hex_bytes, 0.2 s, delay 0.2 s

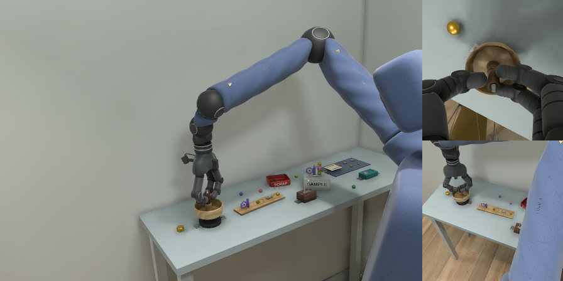R -58 566 1103, -1 100 0, 49 0 87, 11, tips 0 -20 159, 15 14 160, -15 14 159. Camera 1505, -3 30 95, 100 8 0

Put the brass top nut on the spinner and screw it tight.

807800771800800800BB380080C8018008008008007F580D
